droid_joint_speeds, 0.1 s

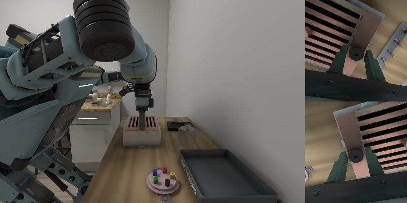R joints 147 29 -111 117 -74 73 84, 429 -101 889, 0 0 -100, 4 100 0, 35. L joints 131 30 -93 116 97 -88 -84, 432 87 890, 1 0 -100, -18 98 -1, 35. Torso joints 327. Base. Camera 424 -684 1093, 8 98 -18, 100 -8 2

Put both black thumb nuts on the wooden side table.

[0.15, 0.01, 0.03, 0.03, 0.10, 0.02, -1.34, 0.86, 0.30, -0.01, -0.16, 0.04, 0.16, 0.12, 1.36, 0.87, -0.040, 0.000, 0.000, 0.00]
